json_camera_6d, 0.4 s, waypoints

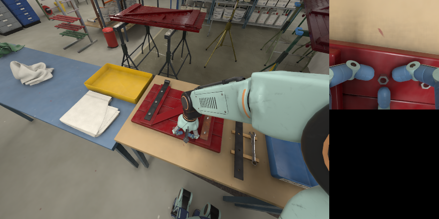R 104 117 605, 0 59 81, -73 -54 41, 28, tips 0 -23 133, 18 10 133, -18 11 133. Base. Camera 582, 0 -58 -81
{"arm": {"position": [0.104, 0.117, 0.605], "rotation": [-0.679, 0.593, -0.433, -0.735, -0.544, 0.405], "gripper": 0.028, "thumb": [0.000, -0.023, 0.133], "index": [0.018, 0.010, 0.133], "middle": [-0.018, 0.011, 0.133]}, "base": [0.000, 0.000, 0.000]}

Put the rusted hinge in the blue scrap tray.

{"arm": {"position": [0.104, 0.117, 0.605], "rotation": [-0.678, 0.594, -0.433, -0.735, -0.544, 0.405], "gripper": 0.061, "thumb": [0.000, -0.037, 0.137], "index": [0.034, 0.019, 0.138], "middle": [-0.035, 0.020, 0.138]}, "base": [0.000, 0.000, 0.000]}
